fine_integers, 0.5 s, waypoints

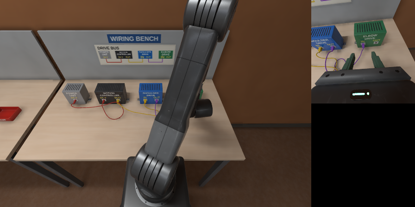R 472 -199 169, 77 0 -64, 0 -100 0, 50. Base. Head 0 48. Camera -90 -1 777, 67 0 -74, 0 -100 0
47195,-19870,16920,28404,-33,13354,5041,0,0,0,-5,8371

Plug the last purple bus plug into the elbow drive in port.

46099,-19872,17341,28410,-19,13361,5041,-6,0,-1,2,8367
